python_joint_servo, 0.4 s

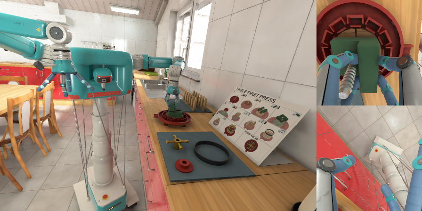R joints 101 74 -83 122 110 -84 -95, 373 -240 246, 1 1 -100, -95 31 0, 62, tips 0 -38 123, 95 0 110, 0 38 123, -95 0 110. L joints 68 75 -69 114 -90 83 -29, 411 326 120, -1 1 -100, 13 -99 -1, 40, tips 0 25 123, 28 0 122, 0 -28 122, -25 0 122. Torso joints 532. Base. Camera 1059 -322 416, -73 60 -32, 62 78 8
right.servo_j([1.770, 1.287, -1.455, 2.126, 1.923, -1.460, -1.651])
right.gripper.move(0.062)
right.move_thumb(0.000, -0.038, 0.123)
right.move_index(0.095, 0.000, 0.110)
right.move_middle(0.000, 0.038, 0.123)
right.move_ring(-0.095, 0.000, 0.110)
left.servo_j([1.187, 1.314, -1.202, 1.995, -1.564, 1.452, -0.506])
left.gripper.move(0.040)
left.move_thumb(0.000, 0.025, 0.123)
left.move_index(0.028, 0.000, 0.122)
left.move_middle(0.000, -0.028, 0.122)
left.move_ring(-0.025, 0.000, 0.122)
torso.move(0.532)
base.move(0.000, 0.000, 0.000)

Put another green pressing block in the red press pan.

right.move_thumb(0.000, -0.037, 0.123)
right.move_index(0.096, 0.000, 0.109)
right.move_ring(-0.097, 0.000, 0.108)
left.servo_j([1.173, 1.300, -1.215, 1.982, -1.585, 1.449, -0.509])
left.gripper.move(0.025)
left.move_thumb(0.000, 0.009, 0.116)
left.move_index(0.004, -0.001, 0.111)
left.move_middle(0.003, -0.005, 0.112)
left.move_ring(-0.004, -0.001, 0.112)
